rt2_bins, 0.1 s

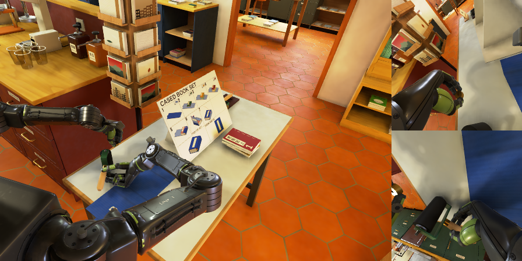R 426 20 50, -38 92 -1, 1 0 -100, 14, tips 15 30 124, 24 59 125, 5 60 125, -10 43 56, -22 41 51. L 572 62 75, 1 0 -100, -100 -6 -1, 13, tips 16 -34 123, 24 -63 125, 6 -61 124, -10 -43 56, -22 -42 51. Base. Camera -120 -442 778, 77 18 -61, 28 -96 7

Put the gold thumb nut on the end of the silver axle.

0 128 128 128 128 128 128 255 128 128 128 128 128 128 128 128 128 128 128 128 128 128 128 127 128 132 128 128 149 255 128 126 126 128 130 127 128 129 128 128 128 128 128 128 128 128 128 128
